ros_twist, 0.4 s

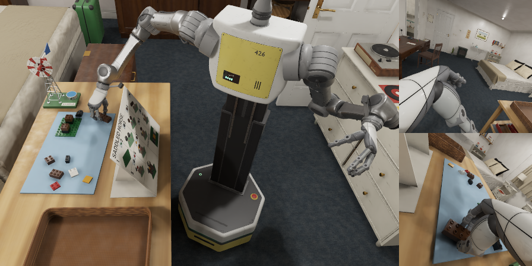R 204 -677 27, 1 0 -100, 100 -7 1, 26, tips 15 27 135, 26 69 136, 7 70 135, -11 44 70. L 247 405 359, 51 -63 -59, -81 -59 -6, 104, tips 9 10 133, 25 -112 135, 6 -113 135, -11 -113 131. Camera 1012 177 1066, -65 -24 -72, -41 91 7

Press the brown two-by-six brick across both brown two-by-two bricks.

right_twist: {linear: {x: 0.033, y: -0.029, z: 0.081}, angular: {x: -0.07, y: -0.02, z: -0.28}}
right_gripper: {position: 0.011}
right_thumb: {thumb_x: 0.004, thumb_y: 0.029, thumb_z: -0.014}
right_index: {index_x: -0.003, index_y: -0.018, index_z: -0.008}
right_middle: {middle_x: -0.001, middle_y: -0.018, middle_z: -0.007}
right_ring: {ring_x: 0.000, ring_y: 0.000, ring_z: -0.006}
left_twist: {linear: {x: 0.000, y: 0.000, z: 0.000}, angular: {x: 0.00, y: 0.00, z: 0.00}}
left_gripper: {position: 0.104}
left_thumb: {thumb_x: 0.000, thumb_y: 0.000, thumb_z: 0.000}
left_index: {index_x: 0.000, index_y: 0.000, index_z: 0.000}
left_middle: {middle_x: 0.000, middle_y: 0.000, middle_z: 0.000}
left_ring: {ring_x: 0.000, ring_y: 0.000, ring_z: 0.000}
